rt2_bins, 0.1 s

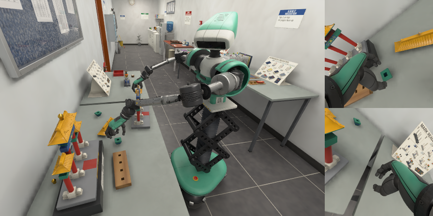R 498 -425 83, -1 0 -100, 100 -9 -1, 25, tips 15 27 124, 24 67 125, 7 66 125, -10 40 66, -21 39 59. L 670 150 68, 0 1 -100, -99 -12 0, 58, tips 15 -10 125, 24 -83 125, 7 -83 126, -10 -40 66, -21 -39 59. Base. Camera 584 909 672, -21 -84 -50, -98 22 3

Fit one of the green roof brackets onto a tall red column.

0 128 128 128 128 128 128 189 128 128 128 128 128 128 128 128 128 128 128 128 128 128 128 128 128 122 128 128 128 101 128 128 128 128 128 128 128 128 128 128 128 128 128 128 128 128 128 128
